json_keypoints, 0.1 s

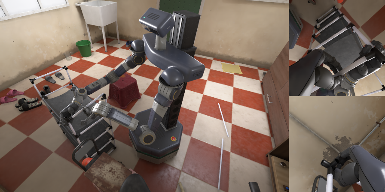R 643 34 707, -3 99 -12, 100 2 -8, 6, tips 15 35 123, 24 55 125, 6 57 124, -10 43 56, -22 42 51. L 537 -14 729, 45 -89 -7, 12 -1 99, 7, tips 15 -34 124, 24 -56 125, 6 -57 125, -10 -43 56, -22 -42 51. Base. Camera 467 693 1392, -32 -67 -67, -90 43 1
{"right": {"points": [646.3, -84.9, 720.8, 629.9, 34.0, 707.7, 655.5, 34.5, 705.7], "thumb": [14.5, 35.2, 123.0], "index": [23.9, 55.1, 124.9], "middle": [5.8, 56.6, 123.9], "ring": [-10.3, 43.0, 56.0], "little": [-21.8, 41.6, 50.8]}, "left": {"points": [482.5, 92.6, 737.2, 538.6, -14.1, 743.0, 535.4, -13.8, 715.8], "thumb": [15.2, -34.0, 124.1], "index": [23.7, -55.5, 125.4], "middle": [5.8, -57.0, 125.2], "ring": [-10.3, -43.1, 56.1], "little": [-22.0, -41.9, 50.6]}, "base": [0.0, 0.0, 0.000]}

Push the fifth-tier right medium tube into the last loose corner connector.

{"right": {"points": [646.1, -84.9, 721.2, 632.7, 34.0, 707.9, 652.6, 34.4, 706.3], "thumb": [19.0, 55.3, 115.0], "index": [20.4, 39.9, 118.1], "middle": [5.8, 48.1, 119.5], "ring": [-10.6, 42.6, 55.6], "little": [-21.4, 41.6, 50.8]}, "left": {"points": [484.7, 93.8, 737.5, 540.4, -12.9, 739.7, 538.1, -12.7, 719.8], "thumb": [18.5, -52.9, 117.1], "index": [21.2, -43.6, 120.4], "middle": [5.5, -51.8, 122.9], "ring": [-10.4, -43.4, 56.1], "little": [-21.4, -41.3, 51.0]}}
